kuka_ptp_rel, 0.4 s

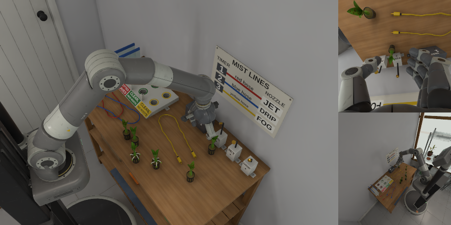R joints 6 35 6 91 -19 53 -102, 691 -19 218, 13 0 -99, 1 100 0, 72, tips 0 -49 176, 30 46 178, 0 46 178, -30 46 178. Torso joints 877. Camera 240 -674 1258, 25 59 -77, 92 -39 0

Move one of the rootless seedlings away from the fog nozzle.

PTP_REL {A1 5.64, A2 8.80, A3 6.28, A4 -12.24, A5 -3.97, A6 6.25, A7 -25.05}
GRIP(72.5)
